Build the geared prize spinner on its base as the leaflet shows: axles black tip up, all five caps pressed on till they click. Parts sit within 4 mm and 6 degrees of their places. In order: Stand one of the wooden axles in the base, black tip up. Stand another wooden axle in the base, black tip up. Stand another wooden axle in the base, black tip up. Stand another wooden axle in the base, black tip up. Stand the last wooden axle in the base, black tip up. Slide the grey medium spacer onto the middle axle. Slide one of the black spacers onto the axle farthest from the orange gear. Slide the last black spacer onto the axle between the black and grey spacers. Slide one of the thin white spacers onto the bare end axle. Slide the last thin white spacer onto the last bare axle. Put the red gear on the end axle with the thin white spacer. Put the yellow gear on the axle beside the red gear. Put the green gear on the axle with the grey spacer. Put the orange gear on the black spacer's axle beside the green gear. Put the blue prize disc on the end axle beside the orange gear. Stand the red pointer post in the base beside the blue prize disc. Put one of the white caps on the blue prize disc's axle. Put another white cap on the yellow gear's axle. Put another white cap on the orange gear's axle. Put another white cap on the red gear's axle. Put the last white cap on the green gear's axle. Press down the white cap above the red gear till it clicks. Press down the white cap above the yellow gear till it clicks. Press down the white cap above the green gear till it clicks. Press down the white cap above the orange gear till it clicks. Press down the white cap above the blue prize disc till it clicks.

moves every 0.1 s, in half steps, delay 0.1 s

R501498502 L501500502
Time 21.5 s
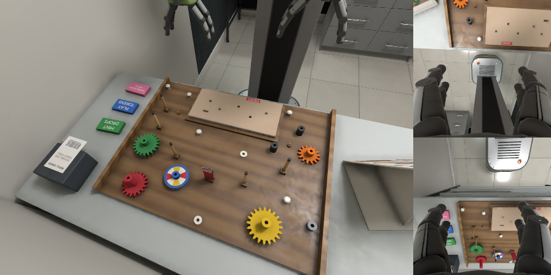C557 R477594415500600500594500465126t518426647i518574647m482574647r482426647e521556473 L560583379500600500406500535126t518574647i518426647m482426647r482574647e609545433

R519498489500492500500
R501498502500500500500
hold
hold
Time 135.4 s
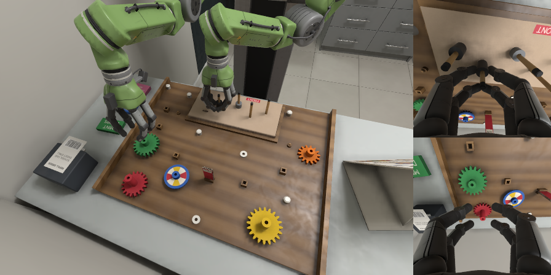C557 R440610328490597476593500463034t518475646i518525646m482524646r482476646e476570412 L497633364495598483596500471016t518516646i518484646m482493643r482506643e566595407

hold
hold
hold
R501476502 Lt500495499i500507498m500501500r500498500
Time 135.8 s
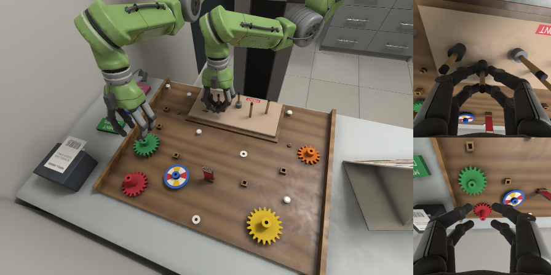C557 R440610328490597476593500463034t518475646i518525646m482524646r482476646e476570412 L497634364495598483596500471016t518516646i518484646m482493643r482506643e566595407

R501452502 L501500502t500501500i500501500m500501500r500499500
R501418502 Li500499500m500499500r500501500
R504398502 L502498499t500501500i500498500m500498500r500502500
R503392500 L498490481500502500500t500502500i500498500m500497500r500503500
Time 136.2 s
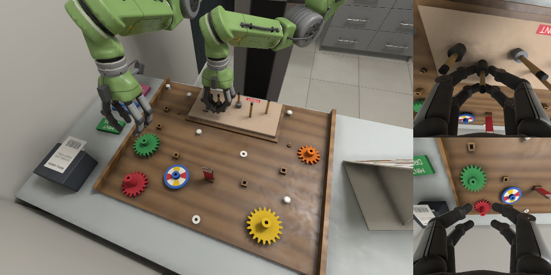C557 R440602328490597476593500463034t518475646i518525646m482524646r482476646e475566411 L496634364495598483596500471019t518518647i518483647m482492644r482506643e566595407

R502406503 L494478459497504500500t500503500i500497500m500497500r500503500
R501432502 L484466429496506501500t500507500i500493500m500489502r500512502
R501458502 L478460404494510502500m500488503r500513503
R501480502 L474456389492514503500m500489503r500512503
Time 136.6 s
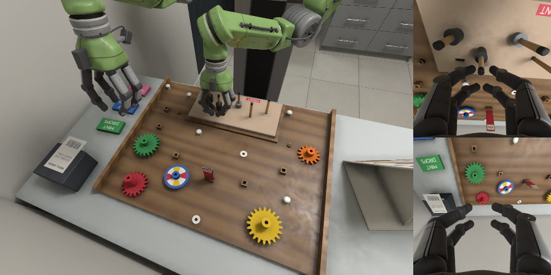C557 R440583329490596476593500463034t518475646i518525646m482524646r482476646e474555408 L495630356495598482595499469026t518521647i518479647m482488644r482511644e562593404

L474454386491518504500m500493502r500508502
L474452386489522506500
L476452385488522507500
L476454385486524508500m500498500
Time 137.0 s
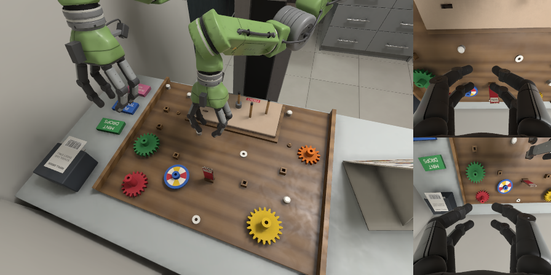C557 R440580328490597476593500463034t518475646i518525646m482524646r482476646e474553408 L489621333490597478591500458034t518525647i518475647m482477647r482523647e553587392

L474454386486524508500r500501500
L474456386488524507500
L475456384489522508500
L475456384490520510500
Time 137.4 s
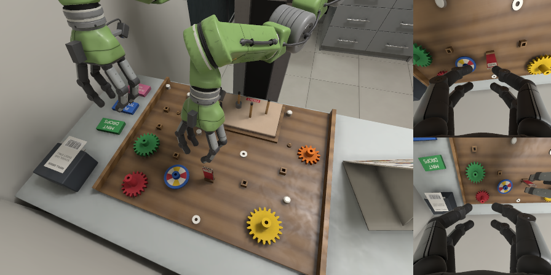C557 R440580329490597476593500463034t518475646i518525646m482524646r482476646e474553408 L483612309482594473582499443034t518525647i518475647m482475647r482525647e546578378

L476458385490518510500
L478462394490514507500
L481470409494512505500
L485482434
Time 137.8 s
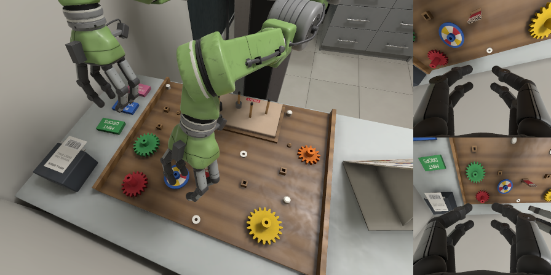C557 R440580328490597476593500463034t518475646i518525646m482524646r482476646e474553408 L478604285474592470574500433034t518525647i518475647m482475647r482525647e542565363

L490492457497504502500
L496498481
hold
hold
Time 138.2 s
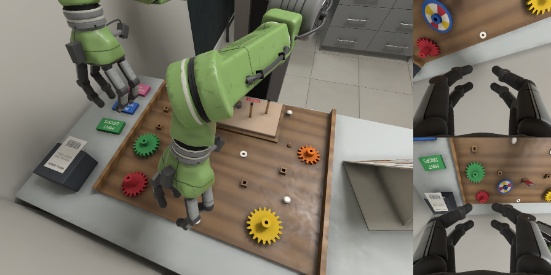C557 R440580328490597476593500463034t518475646i518525646m482524646r482476646e474553408 L475602274471591470572500430034t518525647i518475647m482475647r482525647e539555355

hold
R501500502
R501508502e498510494 L502506503e500504497
R501520502e498524494 L502520503e500518497
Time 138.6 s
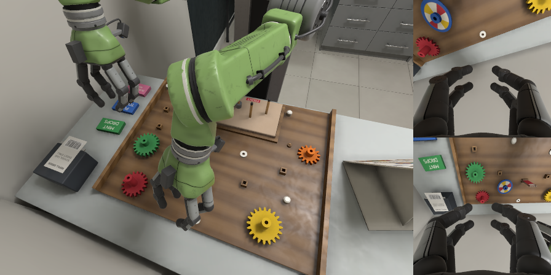C557 R440580329490597476593500463034t518475646i518525646m482524646r482476646e474553408 L475602274471591470572500430034t518525647i518475647m482475647r482525647e539555355

R503534500e499536496 L502536503e500532497
R503546500e499544498 L501548502e500540497
R501552502e499550498 L501552502e502544499
R502552503e499552498 L502550503e502544499
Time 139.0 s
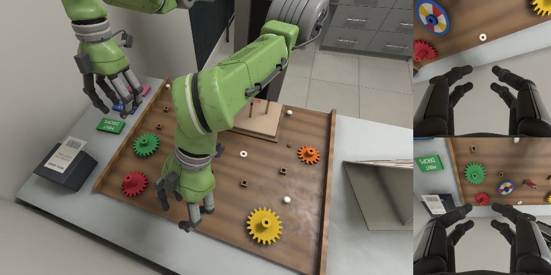C557 R440587328490597476593500463034t518475646i518525646m482524646r482476646e474560408 L475609274471591470572500430034t518525647i518475647m482475647r482525647e539561355

R502544503e498546497 L502544503e502542499
R504540502e498542497 L502540503e500540497
R504540502e498544497 L504540502e500540497
R501542502e498544497 L504540502e500540497
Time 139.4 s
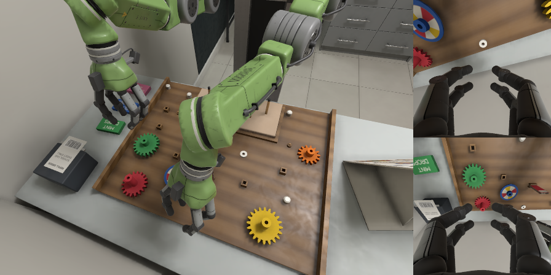C557 R440597328490597476593500463034t518475646i518525646m482524646r482476646e474570408 L475619274471591470572500430034t518525647i518475647m482475647r482525647e539571355

R501540502e498542497 L504540502e500538497
R501538502e498540497 L501538502e500536497
R504536502e499540496 L501536502e500536497
R502528503e498536494 L502528503e500534497
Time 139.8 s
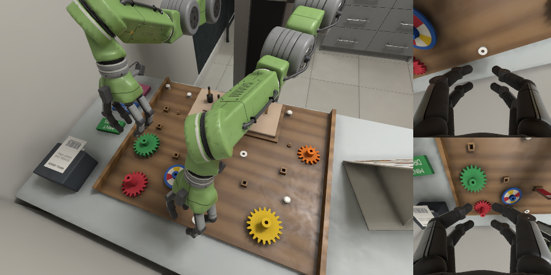C557 R440606328490597476593500463034t518475646i518525646m482524646r482476646e474579408 L475628274471591470572500430034t518525647i518475647m482475647r482525647e539580355

R501514502e496520495 L502514503e500520497
Le499506496
hold
R502500503
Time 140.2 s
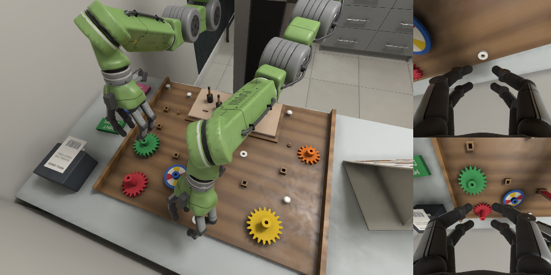C557 R440610328490597476593500463034t518475646i518525646m482524646r482476646e474583407 L475632274471591470572500430034t518525647i518475647m482475647r482525647e539585355

hold
hold
L504508502500500503500
L504518502
L504526502
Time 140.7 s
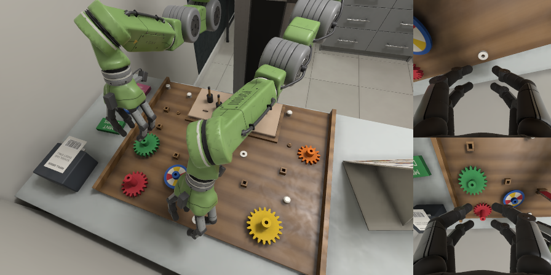C557 R440610328490597476593500463034t518475646i518525646m482524646r482476646e474584407 L475632274471591470572500430034t518525647i518475647m482475647r482525647e539586355

L501522502
L502514503500498500500
hold
hold
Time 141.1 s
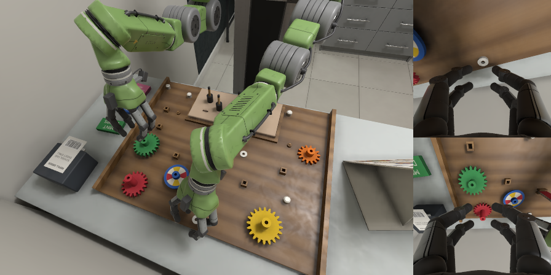C557 R440610328490597476593500463034t518475646i518525646m482524646r482476646e474584407 L475637274470591470572500431034t518525647i518475647m482475647r482525647e540588356

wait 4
Lt500501500i500499500m500499500r500501500
Lt500510502i500491502m500491502r500510502
Lt500526504i500474504m500474504r500527504
Lt500540501i500460501m500460501r500540501
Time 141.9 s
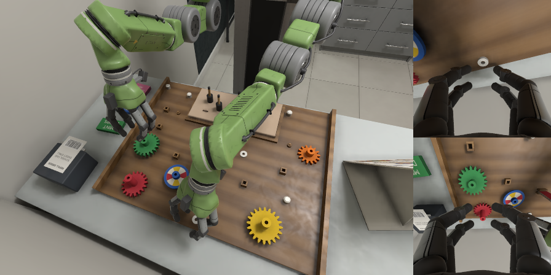C557 R440610328490597476593500463034t518475646i518525646m482524646r482476646e474584407 L475637274471591469572500431045t518531648i518470648m482470648r482530648e540588356

Lt500537497i500461497m500461497r500539497
Lt500524496
Lt500511497
hold
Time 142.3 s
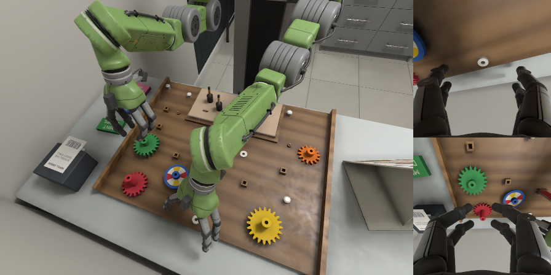C557 R440610328490597476593500463034t518475646i518525646m482524646r482476646e474584407 L475637274471591469572500431126t518573647i518429647m482428647r482572647e540588356

hold
hold
Lt500493500i500503500m500503500r500496500
Lt500486500i500509500m500509500r500491500
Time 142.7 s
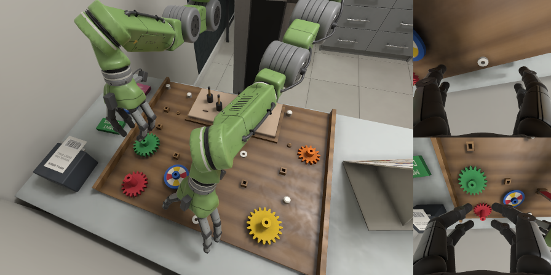C557 R440610328490597476593500463034t518475646i518525646m482524646r482476646e474584407 L475637274471591469572500431126t518575646i518427647m482427647r482574646e540588356

Li500512500m500512500r500488500
Lt500491500i500511500m500511500r500489500
Lt500494500i500511500m500511500r500489500
Lt500495500i500511500m500511500r500488500
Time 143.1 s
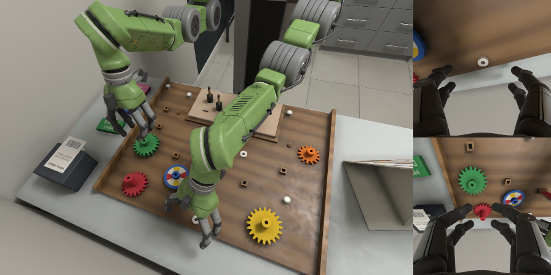C557 R440610328490597476593500463034t518475646i518525646m482524646r482476646e474584407 L475637274471591469572500431104t518560647i518440647m482440647r482560647e540588356

Lt500496500i500511500m500511500r500488500
Lt500495500i500511500m500511500r500488499
Lt500493500i500511495m500511495r500488493
Lt500492500i500511490m500511490r500488488
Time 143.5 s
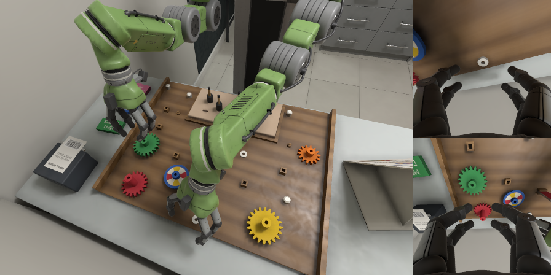C557 R440610328490597476593500463034t518475646i518525646m482524646r482476646e474584407 L475637274471591469572500431084t518553647i518453647m482453647r482545646e540588356

Lt500491499i500512485m500512485r500488486
Lt500491495i500511488m500511488r500489490
Lt500491491i500511493m500511493r500491495
Lt500491488i500503497m500504497r500497498
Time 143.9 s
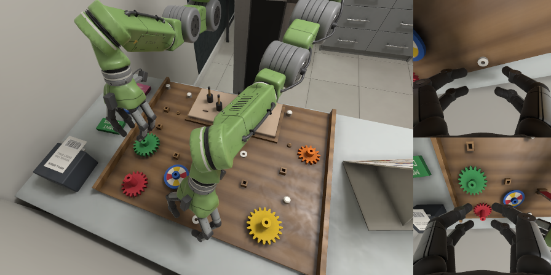C557 R440610328490597476593500463034t518475646i518525646m482524646r482476646e474584407 L475637274471591469572500431056t518541644i518469632m482469632r482530631e540588356

Lt500489489i500504500m500504500r500497500
Lt500490493i500503500r500498500
Lt500492496m500502500
Lt500502502i500504499m500505499r500495499
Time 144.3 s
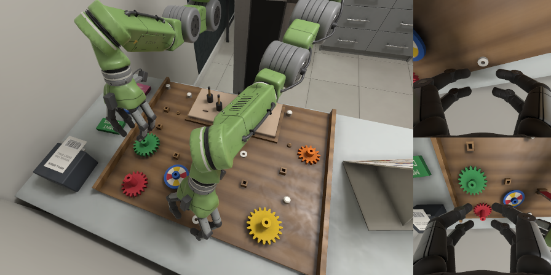C557 R440610328490597476593500463034t518475646i518525646m482524646r482476646e474584407 L475637274471591469572500431039t518528631i518474631m482474631r482526631e540588356

Lt500498500i500501500m500501500r500499500
hold
Li500499500r500502500
Lm500499500
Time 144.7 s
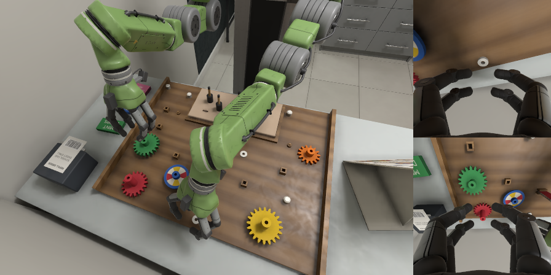C557 R440610328490597476593500463034t518475646i518525646m482524646r482476646e474584407 L475637274471591469572500431034t518526631i518476631m482476631r482524631e540588356

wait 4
L504498502
hold
hold
hold
L500502500
L498508497
L498520497500502500500
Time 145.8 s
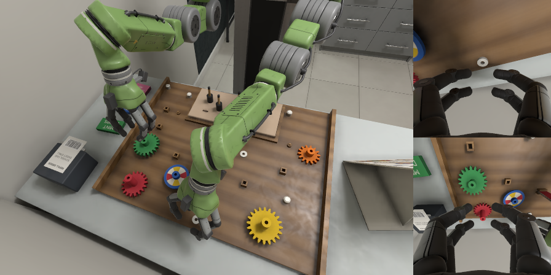C557 R440610328490597476593500463034t518475646i518525646m482524646r482476646e474584407 L475637274471591469572500431034t518525631i518475630m482475631r482525630e540588356

L500532500
L502528503
L504520502
L504508502
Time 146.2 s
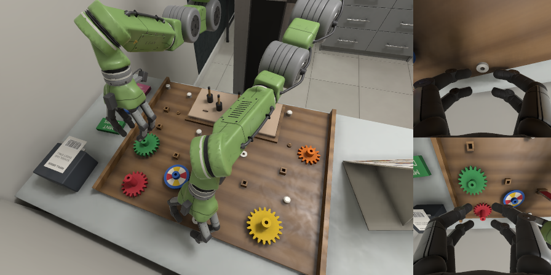C557 R440610328490597476593500463034t518475646i518525646m482524646r482476646e474584407 L474643274470591470572500430034t518525631i518475630m482475631r482525630e539588355

hold
hold
hold
Lt500495500i500505500m500505500r500495500
hold
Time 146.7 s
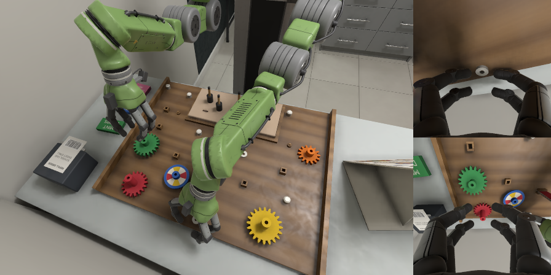C557 R440610328490597476593500463034t518475646i518525646m482524646r482476646e474584407 L475644273470591470572500430034t518525631i518475630m482475631r482525630e539588355

Lt500495500i500505500m500505500r500495500
Lt500497500i500505500m500505500r500495500
Li500505500m500505500r500495500
Lt500498500i500505500m500505500r500495500
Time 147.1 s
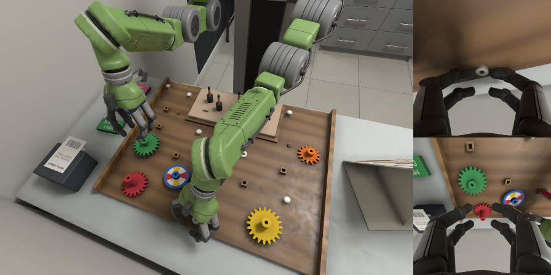C557 R440610328490597476593500463034t518475646i518525646m482524646r482476646e474584407 L475644273470591470572500430022t518519631i518482630m482481631r482519630e539588355

Lt500497500i500505500m500505500r500495500
Lt500496500i500505500m500505500r500495500
Lt500496500i500505500m500505500r500495500
Lt500500499i500502499m500501499r500499499
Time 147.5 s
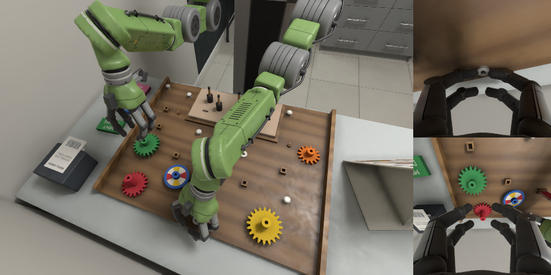C557 R440610328490597476593500463034t518475646i518525646m482524646r482476646e474584407 L475644273470591470572500430015t518517631i518486631m482487631r482513631e539588355

Lt500498498i500505497m500503498r500497498
Lt500496496i500508494m500505496r500495496
Lt500495497i500508495m500506496r500494497
Lt500493497i500510495m500506497r500494498
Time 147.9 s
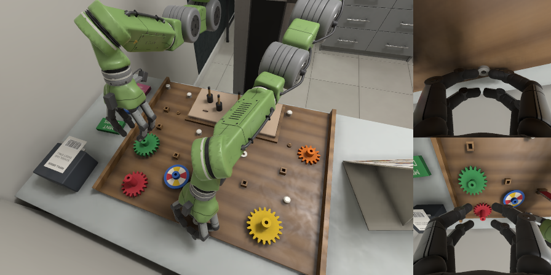C557 R440610328490597476593500463034t518475646i518525646m482524646r482476646e474584407 L475644273470591470572500430015t518517631i518487630m482492628r482509628e539588355

Lm500504499
hold
Lr500498499
R501496502 L502496503
R501484502e498486497 L502486503e499478498
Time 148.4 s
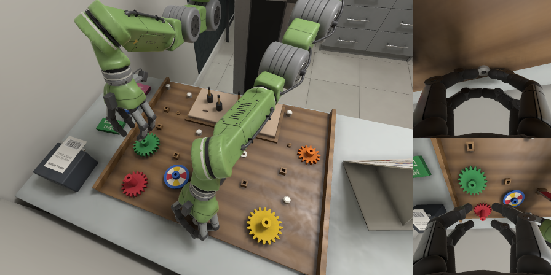C557 R440610328490597476593500463034t518475646i518525646m482524646r482476646e474584407 L475644273470591470572500430014t518517631i518487631m482494628r482506628e539588355

R501470502e499470498 L501470502e499462498
R504454502e499456498 L501452502e498448497
R505446504e499450496 L504444505i500508496m500501499r500499499e499446498
R502438503e498444494 L504438505t500495498i500506498m500499501r500501501e499444498
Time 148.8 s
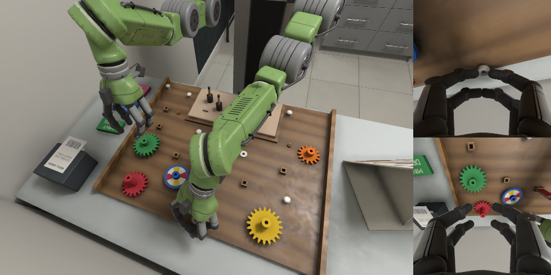C557 R440605328490597476593500463034t518475646i518525646m482524646r482476646e474578408 L474639273470591470572500430014t518517631i518487631m482494628r482507628e539582355

R501444502e496446495 L502442503t500496498i500505498m500498501r500502501e498444497
R501450502e498450497 L503448500e498446497
R503454500e498454497 L503452500i500506497e498448497
R501454502e498454497 L504454502e499450498
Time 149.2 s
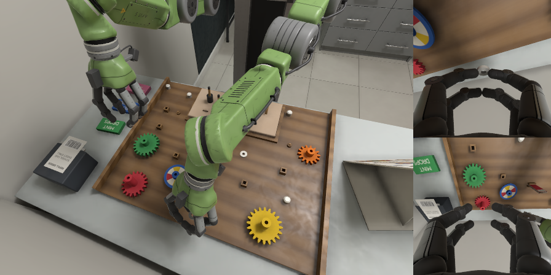C557 R440593328490597476593500463034t518475646i518525646m482524646r482476646e474567407 L474627274470591470572500430014t518516631i518486631m482492629r482508629e539572355

R502454503e498454497 L502452503e499450498
R502454503e498456497 L502454503e499450498
R504458502e498460497 L502458503e498452497
R503468500e499466498 L502468503e499456498
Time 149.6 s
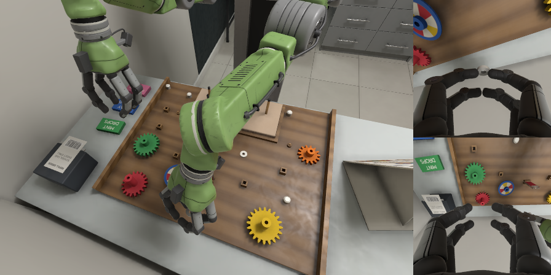C557 R440584328490597476593500463034t518475646i518525646m482524646r482476646e474558407 L474618273470591470572500430014t518517631i518486631m482492629r482509629e539563355

R501484502 L502482503e499470498
hold
hold
hold
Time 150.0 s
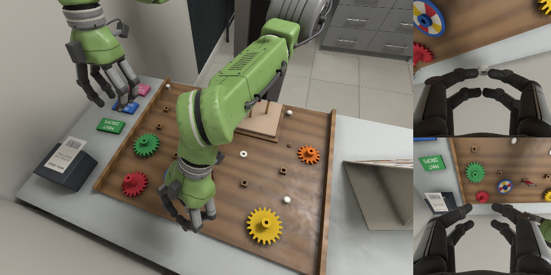C557 R440580328490597476593500463034t518475646i518525646m482524646r482476646e474553408 L475614274470591470572500430014t518517631i518486631m482492629r482509629e539557355

hold
R498512491500498500500 L516496521
R495532476500496500500 L533494543500502500500
R490558460500492500500 L551496571500504500500
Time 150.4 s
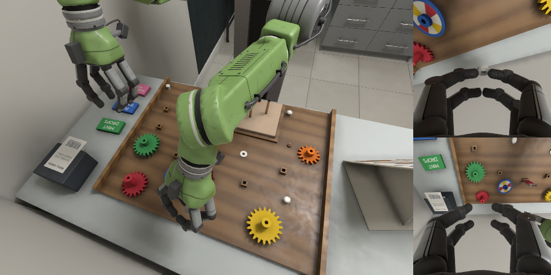C557 R440581328490597476593500464034t518475646i518525646m482524646r482476646e474554407 L475614275470591470572500430014t518517631i518486631m482492629r482509629e540559356

R485578451498488501500 L566494591500506500500i500507496m500501500r500499500
R485596446498484501500 L576496608500510500500t500495497i500508495m500502499r500498499
R483604445498480501500 L580496613502512499500i500509495m500503499r500497499
R483606445497478500500 L580498613502514499500t500494496m500503498r500497498
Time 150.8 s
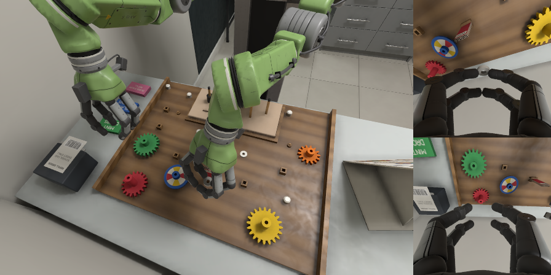C557 R437597318493597476596500471034t518475646i518525646m482524646r482476646e471559401 L487613292469590470569500427014t518517631i518487631m482493628r482508629e551578370

R483604445496480501500 L578500614502514499500t500493496i500510494m500503498r500497498
R484592449497484502500 L578500614502516499500
R486576455497488502500 L578500614502516499500
R491552464497492502500 L578500614502516499500
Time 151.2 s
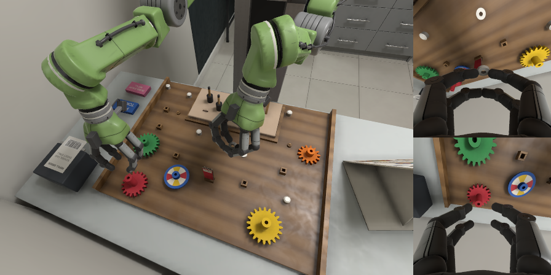C557 R433618307497597476599500485034t518475646i518525646m482524646r482476646e467563393 L503613314466590473562500421014t518517631i518487631m482494628r482507628e565589389

R494534475 L578502614503514498500
R496514485 L580502613503514498500
L579502611502512499500
L571502604502510499500
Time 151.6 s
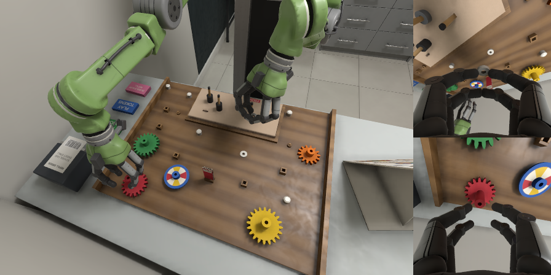C557 R431627301497597475599500488034t518475646i518525646m482524646r482476646e464561387 L519613337464590477553500415014t518517631i518487631m482494628r482507628e579594408

R502498503 L560504590502508499500
L547506565
R501498502500498500500 L531506544502504499500
R500498500 L515504524502502499500
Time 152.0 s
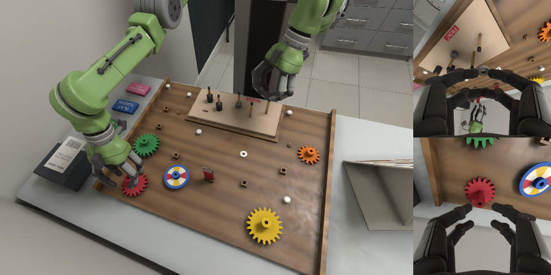C557 R431626301497597474599500488034t518475646i518525646m482524646r482476646e464561387 L532613355462590478549500413014t518517632i518487631m482494628r482507628e591594426

Lt500495497i500508496m500500501r500499500
Lt500497498i500506497m500498501r500502501
hold
hold
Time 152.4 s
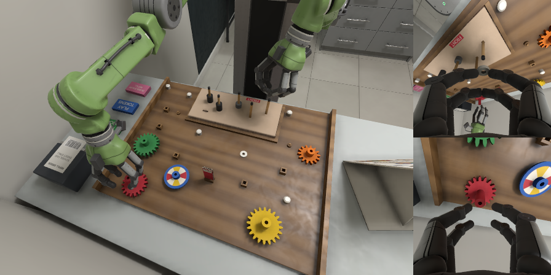C557 R431626300497597474599500489034t518475646i518525646m482524646r482476646e464560387 L533614358463590479548500412014t518517632i518487631m482493628r482507628e593594429

Lt500496498
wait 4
L500500500
hold
hold
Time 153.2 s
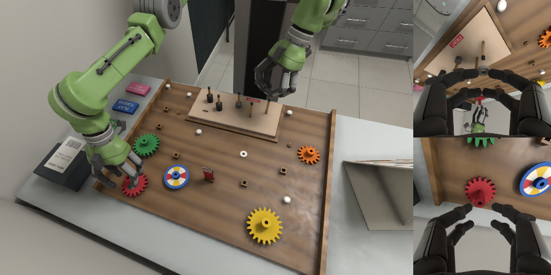C557 R431626300497597474599500489034t518475646i518525646m482524646r482476646e464561387 L533614358463590479548500412014t518517632i518487631m482492629r482509629e592594429

hold
R498502501 L501514504497500500500
R494508499 L502528506493500500500
R494520499 L501532504
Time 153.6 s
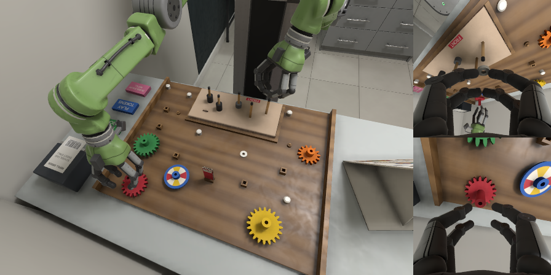C557 R431627300497597474599500489034t518475646i518525646m482524646r482476646e464560387 L533616358463590478548499412014t518517632i518487631m482492629r482509629e593594429

R498528501 L501526502
R501526502500502500500 L501520502
R501516502 L501514502
R501508502 L501508502
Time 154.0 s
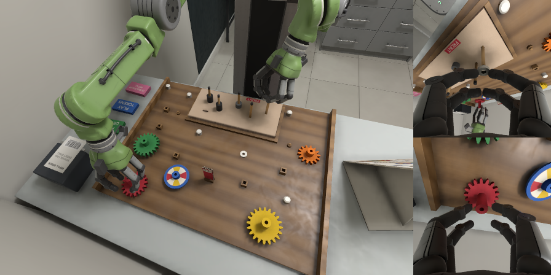C557 R430632300497597475599500489034t518475646i518525646m482524646r482476646e463561386 L533621358463590477548497412014t518517632i518487631m482492629r482509629e595596432

hold
hold
hold
Rt500505500i500495500m500495500r500505500 L501516502
Rt500510500i500489500m500490500r500510500 L501536502
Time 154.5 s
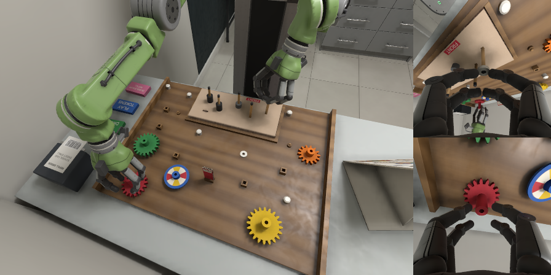C557 R430633300497597474599500488034t518475646i518525646m482524646r482476646e463561386 L533622358463590477548497412014t518517632i518487631m482492629r482509629e595596432

Rt500502499i500496499m500496499r500504499 L501552502
Rt500505498i500491497m500490497r500510497 L501558502
Rt500503500i500497500m500497500r500503500 L501554502
Rt500502501 L501544502
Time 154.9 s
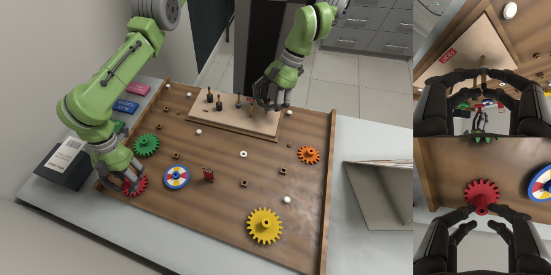C557 R430633300497597475599500488021t518481645i518518645m482517645r482483645e463561386 L533632358463590477548497412014t518517632i518487631m482492629r482509629e597598435

Rt500498501i500500501m500502501r500498501 L501528502
Rt500501498i500494497m500496498r500504498 L501514502
Rt500506497i500489495m500491496r500509496
Rm500490496r500510496 L500500503
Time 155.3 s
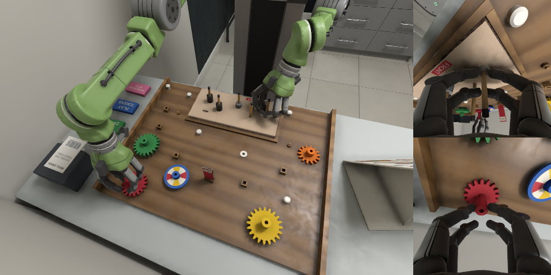C557 R430633300497597475599500488019t518481646i518516646m482515646r482485646e463561386 L533638358463590477548497412014t518517632i518487631m482492629r482509629e598599436

Rt500508498i500490497m500492497r500508497
Rm500496499r500504499
Rt500508498i500490497m500497499r500503499 L501500502t500497498i500504498
Ri500489496m500496499r500504499 Lt500499499i500501499
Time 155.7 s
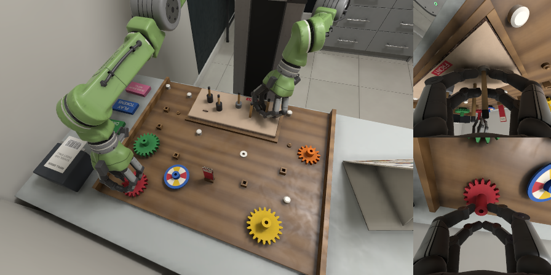C557 R430633300497597475599500488016t518483646i518515645m482507643r482493643e463561386 L533638358463590477548497412014t518517631i518487631m482492629r482509629e598599436

Rt500508497i500488496 L501502502t500501500i500499500
Lt500502500m500498500r500502500
Lt500503500i500498500m500497500r500503500
Lt500503500i500497500m500496500r500504500
